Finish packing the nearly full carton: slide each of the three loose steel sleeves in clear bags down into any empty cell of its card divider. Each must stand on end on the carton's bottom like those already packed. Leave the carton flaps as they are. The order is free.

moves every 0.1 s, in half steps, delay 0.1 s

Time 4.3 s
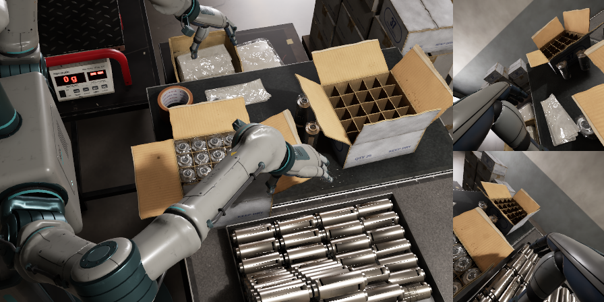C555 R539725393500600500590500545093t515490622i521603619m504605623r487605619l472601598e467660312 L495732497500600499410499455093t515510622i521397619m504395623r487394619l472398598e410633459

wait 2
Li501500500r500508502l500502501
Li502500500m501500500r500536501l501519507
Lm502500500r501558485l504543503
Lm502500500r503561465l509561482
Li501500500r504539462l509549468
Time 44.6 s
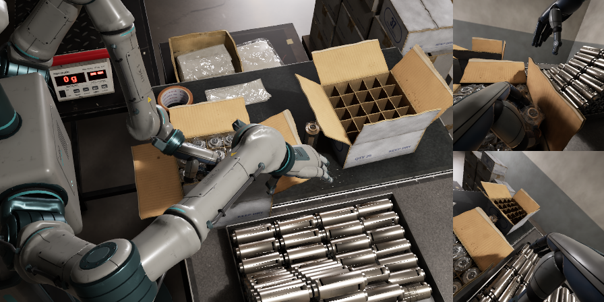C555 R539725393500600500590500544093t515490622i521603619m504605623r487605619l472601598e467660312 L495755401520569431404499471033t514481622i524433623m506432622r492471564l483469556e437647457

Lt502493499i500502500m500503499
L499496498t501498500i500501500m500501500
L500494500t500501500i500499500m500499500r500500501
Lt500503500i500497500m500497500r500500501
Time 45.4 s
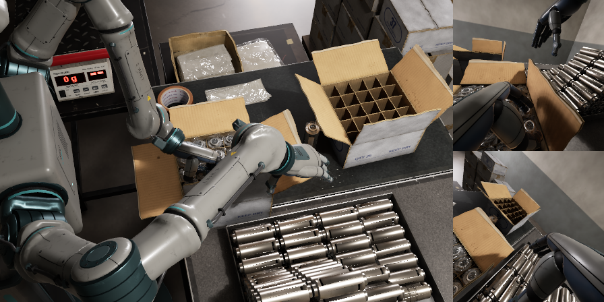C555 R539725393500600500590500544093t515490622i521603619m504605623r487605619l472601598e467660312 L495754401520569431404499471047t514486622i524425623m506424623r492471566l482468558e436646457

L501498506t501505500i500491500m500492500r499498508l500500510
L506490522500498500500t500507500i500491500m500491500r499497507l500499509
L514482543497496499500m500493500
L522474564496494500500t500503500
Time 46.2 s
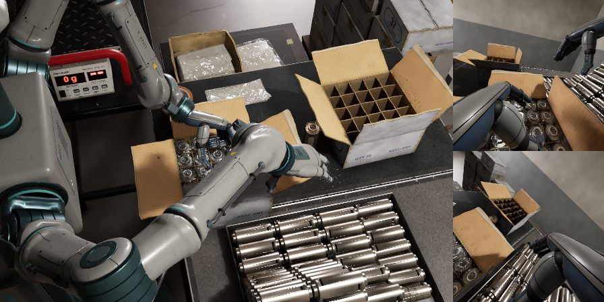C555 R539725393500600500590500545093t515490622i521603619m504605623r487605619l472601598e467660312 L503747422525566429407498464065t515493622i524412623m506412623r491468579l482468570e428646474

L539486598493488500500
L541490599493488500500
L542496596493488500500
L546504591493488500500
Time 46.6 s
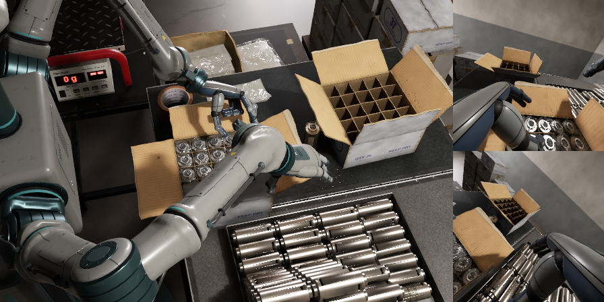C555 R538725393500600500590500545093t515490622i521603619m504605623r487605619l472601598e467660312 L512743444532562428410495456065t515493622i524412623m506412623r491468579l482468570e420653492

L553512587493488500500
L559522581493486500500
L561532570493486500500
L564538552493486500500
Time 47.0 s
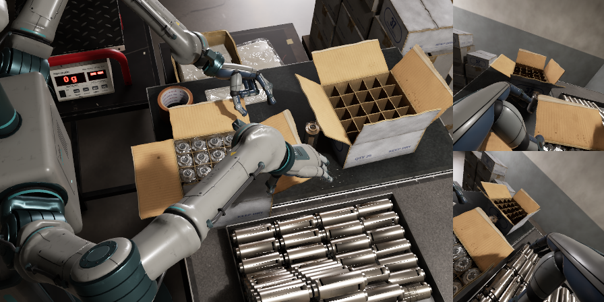C555 R538725393500600500590500544093t515490622i521603619m504605623r487605619l472601598e467660312 L524747462538558428415492448065t515493622i524412623m506412623r491468579l482468570e418666504

L566542535492486498500
L569542514492486498500
L571540497492486498500
L564534482493486500500
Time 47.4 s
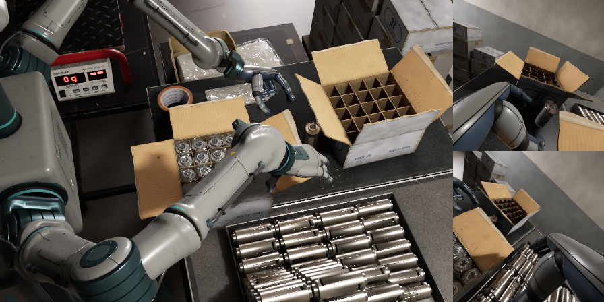C555 R538725393500600500590500544093t515490622i521603619m504605623r487605619l472601598e467660312 L539756469546553429420489441065t515493622i524412623m506412623r491468579l482468570e427679506

L553528475493488500500
L541518475495492499500
L528512481496494498500
L513506490
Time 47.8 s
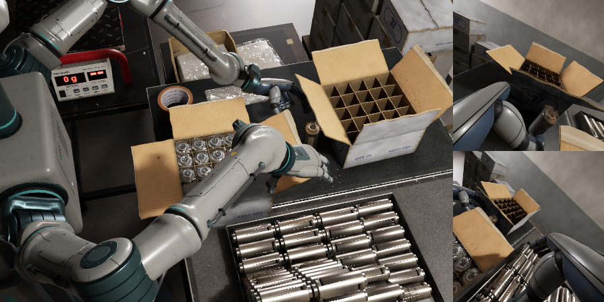C555 R539725393500600500590500544093t515490622i521603619m504605623r487605619l472601598e467660312 L550762465551550430424486436065t515493622i524412623m506412623r491468579l482468570e439684498

L504502495500498500500
hold
hold
L511504484t500495500i500506500m500505500
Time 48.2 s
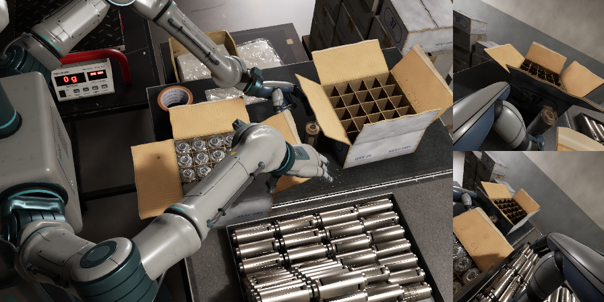C555 R539725393500600500590500544093t515490622i521603619m504605623r487605619l472601598e467660312 L551762464552549430425486435065t515493622i524412623m506412623r491468579l482468570e441684496

L525510468
L530514465m500505500
L528512469i500505500m500505500
L521508478t500498500m500505500
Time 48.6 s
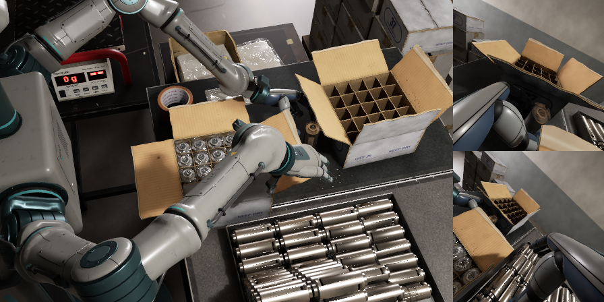C555 R539725393500600500590500544093t515490622i521603619m504605623r487605619l472601598e467660312 L556764458552549430425486435056t515488622i524418623m506417623r491468579l482468570e446685492

L512506486t500498500
L505502492t500497500
Lt500497500
Lt500496500i499503500m500503500r500501499
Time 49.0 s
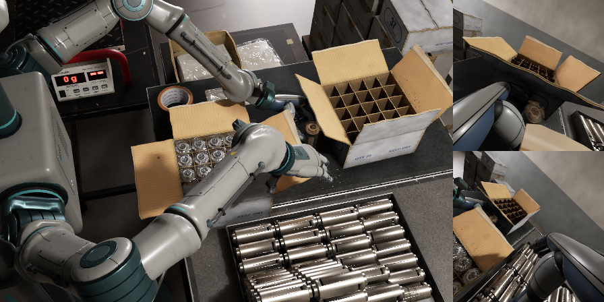C555 R539725393500600500590500545093t515490622i521603619m504605623r487605619l472601598e467660312 L558765455552549430425486435049t515485622i524422623m506422623r491468579l482468570e449687488

Lt500498500i500501500m500501500r500500499
Lt500495499i500503500m500503500r500501498l500500499
Lt500492500i500505500m500505500r500500499l500499501
Lt500491500
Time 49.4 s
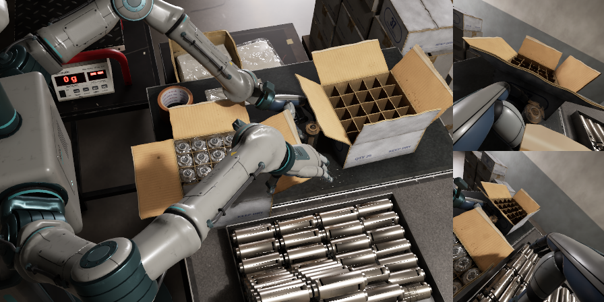C555 R539725393500600500590500544093t515490622i521603619m504605623r487605619l472601598e467660312 L558765455552549430425486435042t515481622i524424623m506424623r491469578l482468569e449686488

Lt500497500i500505500m499500500
Lt500501500m500501500l500500501
Lt500493498i500504500m500506499r500501498l500500499
Lt501484496i499507499m500510498r500501496l501501496
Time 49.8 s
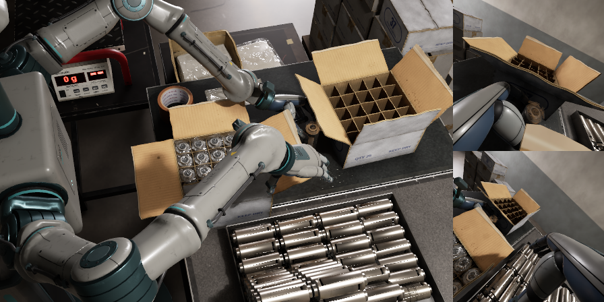C555 R539725393500600500590500544093t515490622i521603619m504605623r487605619l472601598e467660312 L558765455552549430425486435036t515478622i524429623m506425623r491468578l482468570e449686488

Lt502478493i499509498m500512496l502501496
L498500501r500501496l502500496
L487494510t502479493i499511498m499513496r500501496l502500496
L475486520500502500500r500501496l501501496
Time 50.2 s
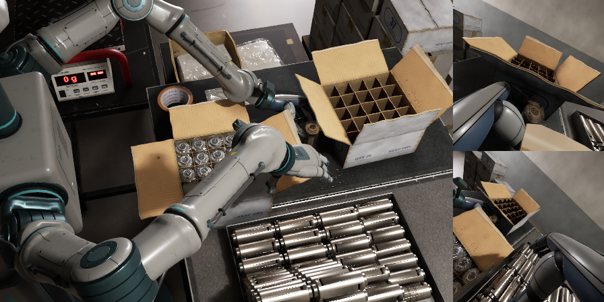C555 R539725393500600500590500544093t515490622i521603619m504605623r487605619l472601598e467660312 L558765455552549430425486435033t515476621i524429623m507427623r491469575l483469566e449686488

L458476530499504498500t503480494r500501496l501501496e458480542
L444466539496506498500r500501496l500501496e441482557
L431454544496508498500e419486570
L424444541496510498500r500501496l500500497
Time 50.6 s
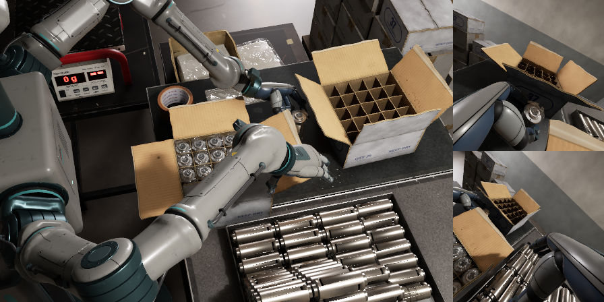C555 R539725393500600500590500545093t515490622i521603619m504605623r487605619l472601598e467660312 L548760462550548428423486437033t515476622i524430623m506427623r492471570l484469560e441683496

L425436531495514496500r500501496
L428430520495516496500
L434428507495516496500r500500496
L440426490493516497500
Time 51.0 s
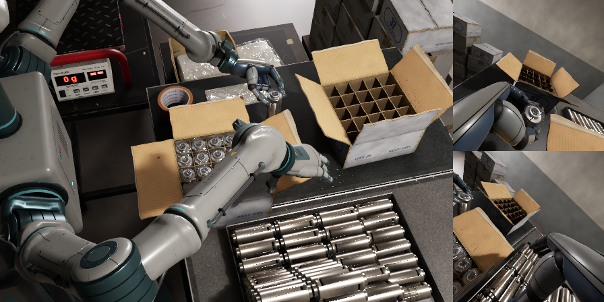C555 R539725393500600500590500545093t515490622i521603619m504605623r487605619l472601598e467660312 L532746468544545422418486445033t515476622i524430623m506427623r492472567l483469557e419683511

L447434474493518497500
L450444460494518494500
L448458445492518495500
L447470432492520495500
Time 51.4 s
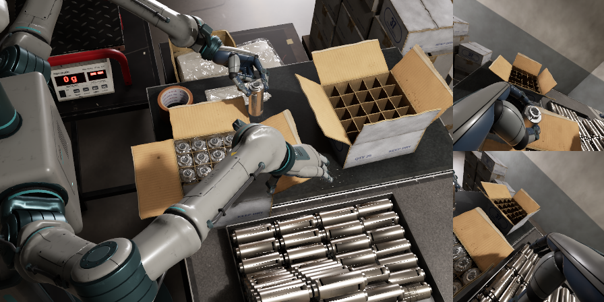C555 R539725393500600500590500545093t515490622i521603619m504605623r487605619l472601598e467660312 L520733462536540415411487456033t515476622i524430623m506427623r492472566l483469557e403687517

L445482421492522495500
L441492414492522495500
L442500411492520495500
L444506412492518495500
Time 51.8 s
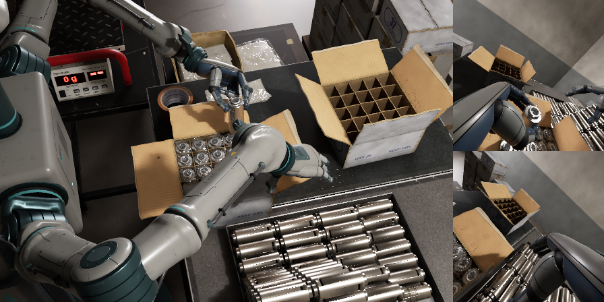C555 R539725393500600500590500545093t515490622i521603619m504605623r487605619l472601598e467660312 L507730444523534409405488471032t515476622i524430623m506427623r492472565l483469557e397691518

L445512409492520495500
L448514410492520495500
L452516417492518495500
L456516424494516494500
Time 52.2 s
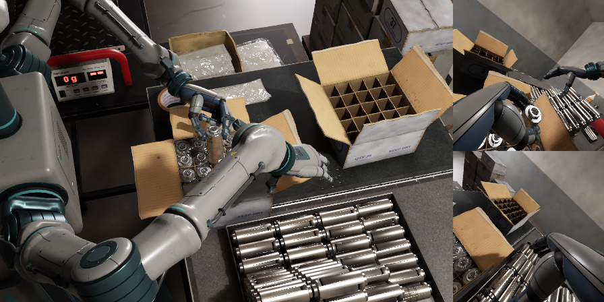C555 R539725393500600500590500544093t515490622i521603619m504605623r487605619l472601598e467660312 L496732427513529405402490484032t515476622i524430623m506427623r492472565l483469557e399695519

L463514436495512496500
L472510449496510498500
L481508465497508499500
L485508476497506499500e515502498
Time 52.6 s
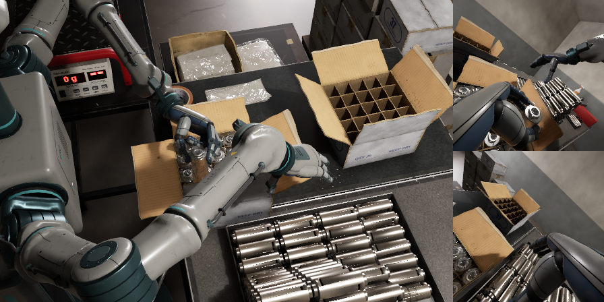C555 R539725393500600500590500544093t515490622i521603619m504605623r487605619l472601598e467660312 L487735412503525403400492494032t515476622i524430623m506427623r492472565l483469557e405698518

L492504486e511496498
Le503498501
hold
hold
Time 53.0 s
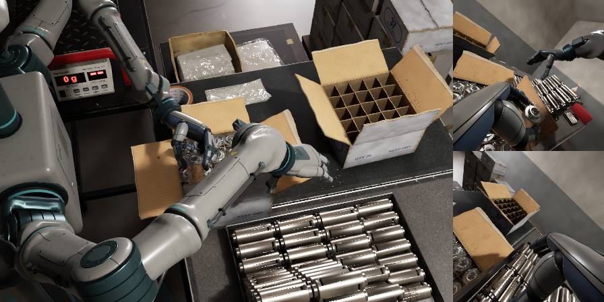C555 R539725393500600500590500544093t515490622i521603619m504605623r487605619l472601598e467660312 L485736410502524403400493496032t515476622i524430623m506427623r492472565l483469557e408698518

L492502479497500499500
L486506462
L489516467498500501500
L498524485
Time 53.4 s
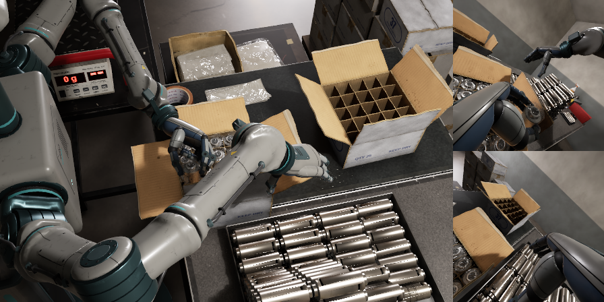C555 R539725393500600500590500544093t515490622i521603619m504605623r487605619l472601598e467660312 L484737405502523403400493497032t515476622i524430623m506427623r492472565l483469557e412695516

L500522496t501479494i498511498m501512497r500499497
L498516501
L497510507
L496506509
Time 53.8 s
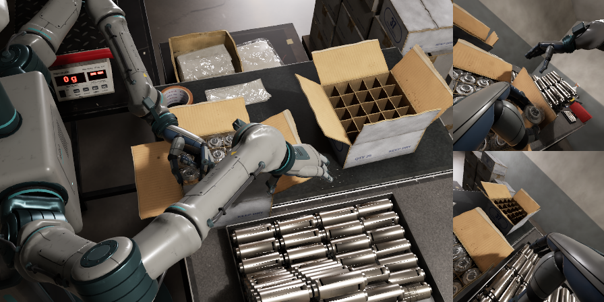C555 R539725393500600500590500545093t515490622i521603619m504605623r487605619l472601598e467660312 L483742404502523403400492496033t514476622i523430623m507427623r492471564l483469557e415697515

L494506506
L493506500503500501500
L498502492508500502500
L502502487515500502500t504478493i499510498
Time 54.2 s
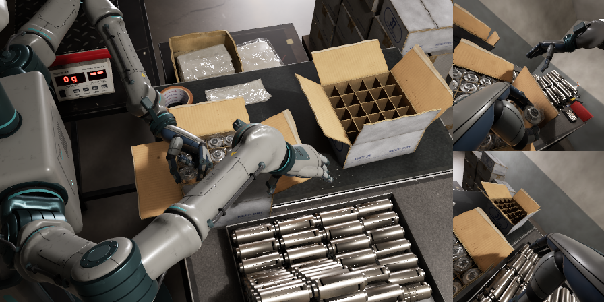C555 R539725393500600500590500544093t515490622i521603619m504605623r487605619l472601598e467660312 L482743404502524403400492496033t513476622i523430623m507427623r492471564l483469557e413698516

L502502492513500502500
L501500497505500501500
hold
hold
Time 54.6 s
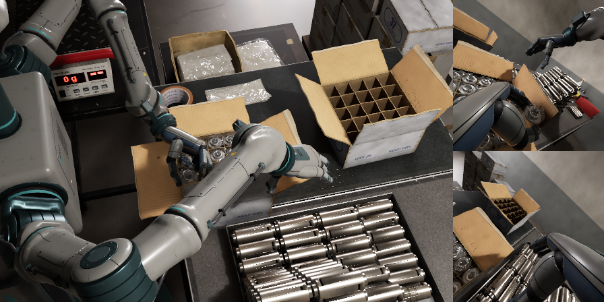C555 R539725393500600500590500544093t515490622i521603619m504605623r487605619l472601598e467660312 L483743403501531405400491496033t514476622i523430623m507427623r492471564l483469557e418690513

L503500486512496504500t503480494i499509498m499511496
L507504477525492506500t503483495i499508498m499509497
L505512481522490505500t503485497i499507499m499508498
L503516489514488503500t503487497i499506499m500507498
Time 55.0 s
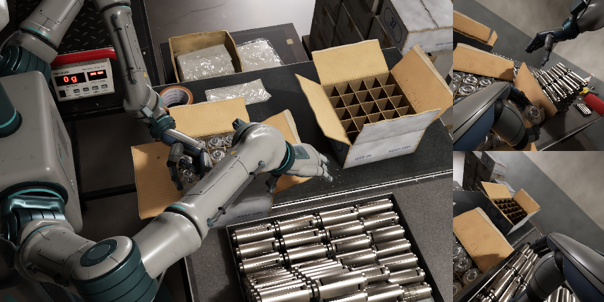C555 R539725393500600500590500544093t515490622i521603619m504605623r487605619l472601598e467660312 L483745400504541409401489491033t515476622i523430623m506428623r492471564l483469557e424678507

L500520496515490502500t502488497
L498524497523490503500t502489497i500506499m500506498
L500524496526488505500i500505499
L500520493527490507500
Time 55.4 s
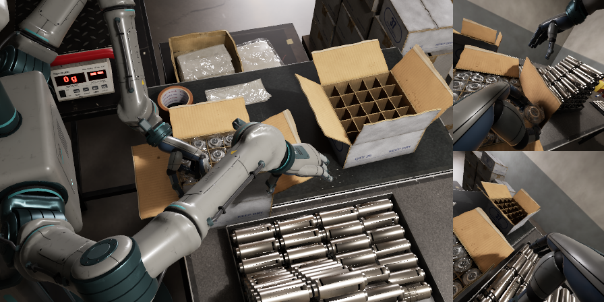C555 R539725393500600499590501545093t515490622i521603619m504605623r487605619l472601598e467660312 L483750400510553416402489481033t515477622i523430623m506427623r492471564l483469557e432666495

L500514493527494507500t501490498m500506499
L500510496525498506500
L500504500516500504500
L500500500505500501500
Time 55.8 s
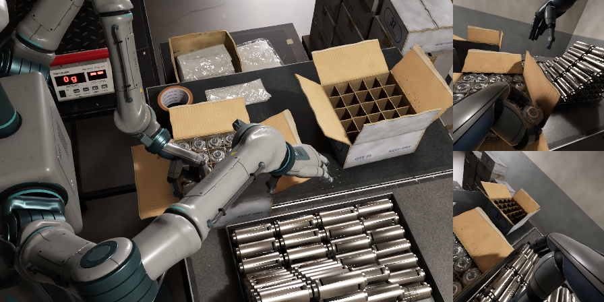C555 R539725393500600500590500544093t515490622i521603619m504605623r487605619l472601598e467660312 L484754399510569428404488476034t515477622i523430623m506427623r492471564l483469557e435653478

hold
Lm500505498
Lt501492499i500503500m500504499r500500499
L500496500t500497500i500501500m500501500l501500500
L500494500t500501500i500499500m500499500r499500500l500500499
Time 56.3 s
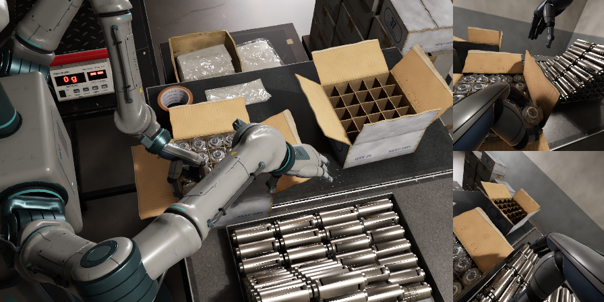C555 R539725393500600500590500545093t515490622i521603619m504605623r487605619l472601598e467660312 L484754399510569429404488475034t515477622i523429623m507427623r492471564l483469557e435652475

Lt500503500i500497500m500497500r499500500l500500501
Lt501505500i500495500m500495500r500500499l500500501
Lt500508500i500493500m500493500r500499505l500499505
Li500494500r500499506l500501507
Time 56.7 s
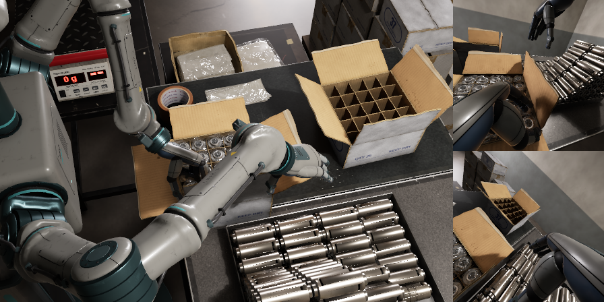C555 R539725393500600500590500544093t515490622i521603619m504605623r487605619l472601598e467660312 L484753399510569429404489475037t515479622i523428623m507425623r492471565l483469556e434651475

Lt500503499m500498499l500499507
Li500498500r500500506l500500507
L502498503t500505500i500494500m500495500r500500505l500498508
L516492511t500508500i500491500m500492500r500500504
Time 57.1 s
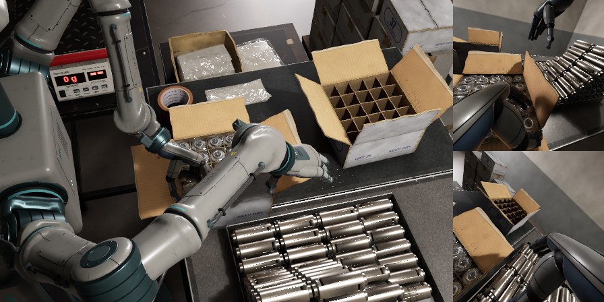C555 R539725393500600500590500544093t515490622i521603619m504605623r487605619l472601598e467660312 L484753399510569429404488475049t515485622i523421623m507420623r492470572l482469564e434651475

L530484522r500499503
L535474530l500499502
L533462536r499499501
L523450542
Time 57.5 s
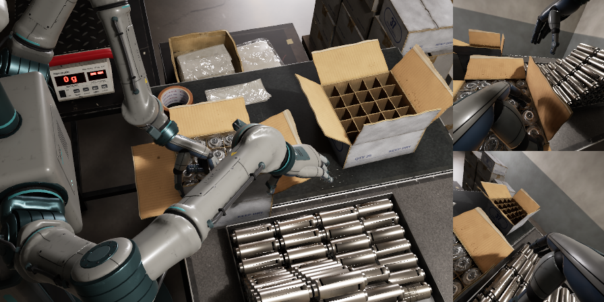C555 R539725393500600500590500544093t515490622i521603619m504605623r487605619l472601598e467660312 L489750403510569429404488475065t515492622i524412623m507412623r492469577l482468570e431650479

L516438546
L508434544
L505434539
L503446531
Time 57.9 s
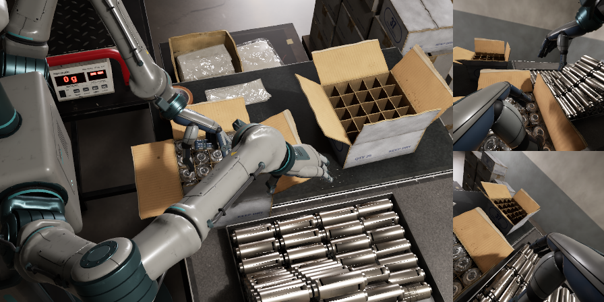C555 R539725393500600500590500545093t515490622i521603619m504605623r487605619l472601598e467660312 L493737413510569428404488475066t515492622i524412623m507412623r491469578l482468570e417645484

L504460521
L503478512
hold
hold
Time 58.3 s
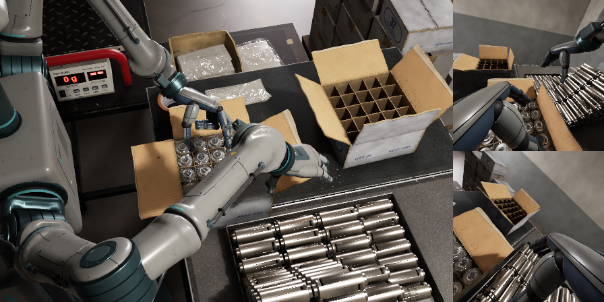C555 R538725393500600500590500544093t515490622i521603619m504605623r487605619l472601598e467660312 L494728418510569428404488475066t515492622i524412623m507412623r491469578l482468570e407642485

hold
hold
hold
hold
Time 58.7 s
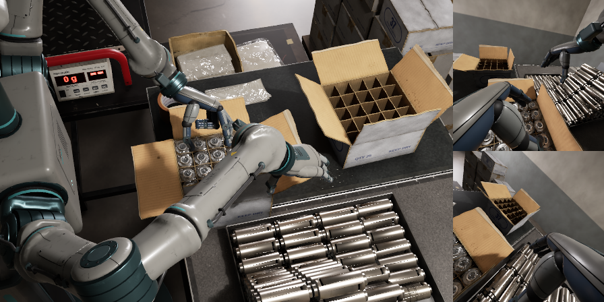C555 R539725393500600500590500544093t515490622i521603619m504605623r487605619l472601598e467660312 L494728418510569428404488476066t515492622i524412623m507412623r491469578l482468570e407642485

hold
hold
hold
hold
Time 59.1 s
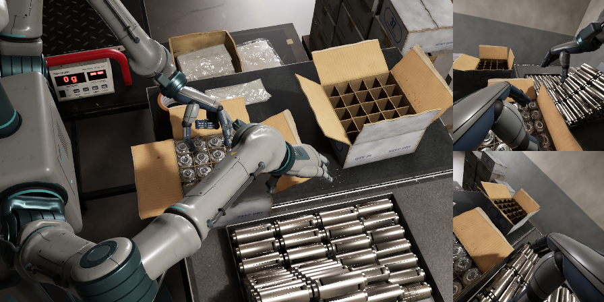C555 R539725393500600500590500544093t515490622i521603619m504605623r487605619l472601598e467660312 L494728418510569428404488476066t515492622i524412623m507412623r491469578l482468570e407642485

done
